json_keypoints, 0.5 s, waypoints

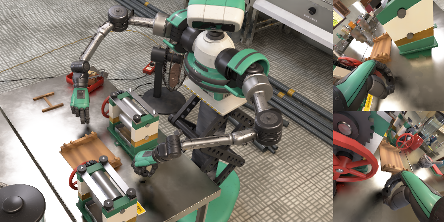R 570 -182 33, 0 0 -100, 50 87 0, 21, tips 15 29 123, 24 66 125, 6 64 125, -9 40 60, -21 40 54. L 530 216 31, -1 -1 -100, -50 86 0, 22, tips 15 -29 124, 24 -66 126, 6 -65 125, -10 -41 60, -21 -40 54. Base. Camera 1174 1072 1183, -50 -60 -62, -80 60 7
{"right": {"points": [569.8, -181.8, 153.1, 559.4, -199.2, 33.1, 579.7, -163.9, 33.1], "thumb": [15.2, 29.2, 123.4], "index": [24.0, 66.1, 125.3], "middle": [5.8, 63.5, 124.7], "ring": [-9.5, 40.4, 59.5], "little": [-21.0, 39.6, 53.9]}, "left": {"points": [530.9, 216.2, 151.4, 519.7, 233.7, 31.4, 540.8, 197.5, 31.5], "thumb": [15.2, -28.6, 123.8], "index": [24.3, -65.9, 125.7], "middle": [6.4, -65.1, 124.8], "ring": [-9.6, -40.7, 59.6], "little": [-20.9, -40.0, 53.8]}, "base": [0.0, 0.0, 0.000]}

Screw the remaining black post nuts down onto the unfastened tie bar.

{"right": {"points": [569.0, -181.2, 268.2, 567.6, -194.1, 148.1, 570.7, -168.0, 148.2], "thumb": [16.8, 43.5, 119.2], "index": [22.7, 57.6, 123.1], "middle": [6.0, 57.4, 122.1], "ring": [-10.4, 42.1, 56.7], "little": [-21.0, 40.5, 52.3]}, "left": {"points": [504.8, 187.4, 247.6, 493.8, 194.2, 127.6, 516.8, 180.7, 127.7], "thumb": [17.1, -43.6, 119.8], "index": [22.2, -57.1, 123.4], "middle": [6.4, -59.4, 122.9], "ring": [-10.5, -41.9, 56.0], "little": [-21.0, -41.1, 51.4]}, "base": [-0.1, 0.0, 0.000]}
